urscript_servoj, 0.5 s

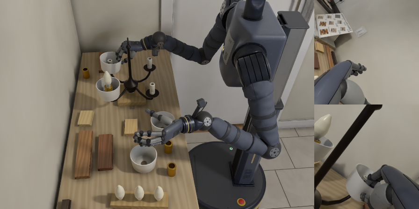R joints 14 14 -15 117 2 -59 16, 599 -158 990, 53 7 -84, 84 11 54, 1, tips 15 38 124, 24 53 126, 6 54 125, -10 43 56, -22 41 51. L joints -23 17 21 141 -19 -34 132, 452 387 1129, 96 -25 13, -25 -97 -1, 96, tips 15 12 123, 21 -106 124, 4 -106 125, -13 -107 122, -28 -104 102. Torso joints 738. Base. Camera 390 1093 1894, 2 -72 -69, -100 -3 0
servoj([0.2504, 0.2462, -0.2664, 2.0464, 0.0365, -1.0248, 0.2832]) # right
rq_move(253) # right
set_thumb([0.015, 0.038, 0.124]) # right
set_index([0.024, 0.053, 0.126]) # right
set_middle([0.006, 0.054, 0.125]) # right
set_ring([-0.010, 0.043, 0.056]) # right
set_little([-0.022, 0.041, 0.051]) # right
servoj([-0.3942, 0.3003, 0.3675, 2.4638, -0.3283, -0.5889, 2.3106]) # left
rq_move(0) # left
set_thumb([0.015, 0.012, 0.123]) # left
set_index([0.021, -0.106, 0.124]) # left
set_middle([0.004, -0.106, 0.125]) # left
set_ring([-0.013, -0.107, 0.122]) # left
set_little([-0.028, -0.104, 0.102]) # left
set_torso([0.738])
set_base([0.000, 0.000, 0.0000])

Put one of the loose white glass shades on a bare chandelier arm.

servoj([0.2490, 0.2463, -0.2662, 2.0471, 0.0355, -1.0225, 0.2834]) # right
rq_move(217) # right
set_thumb([0.015, 0.029, 0.124]) # right
set_index([0.024, 0.063, 0.126]) # right
set_middle([0.006, 0.064, 0.125]) # right
set_ring([-0.011, 0.042, 0.058]) # right
set_little([-0.022, 0.041, 0.052]) # right
set_base([0.000, 0.000, -0.0002])
